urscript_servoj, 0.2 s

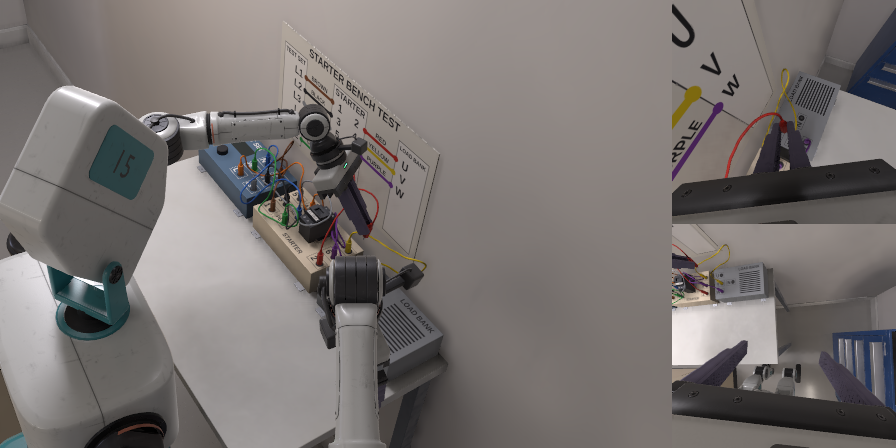R joints 134 55 -88 106 -59 103 -112, 384 -216 404, 22 16 -96, -13 -97 -20, 128. L joints 100 33 -95 57 114 -67 -32, 679 177 226, 31 -43 -85, -80 -60 1, 12. Torso joints 394. Base. Camera -58 -731 1309, 43 59 -68, 85 -51 10
servoj([2.3369, 0.9523, -1.5294, 1.8563, -1.0215, 1.7896, -1.9512]) # right
rq_move(0) # right
servoj([1.7533, 0.5681, -1.6645, 0.9898, 1.9876, -1.1754, -0.5521]) # left
rq_move(230) # left
set_torso([0.394])
set_base([0.000, 0.000, 0.0000])

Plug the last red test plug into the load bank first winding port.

servoj([2.3381, 0.9505, -1.5287, 1.8544, -1.0197, 1.7907, -1.9503]) # right
servoj([1.6289, 0.5711, -1.6398, 0.9533, 2.0296, -1.0121, -0.6724]) # left
rq_move(255) # left
set_base([0.000, 0.000, 0.0002])
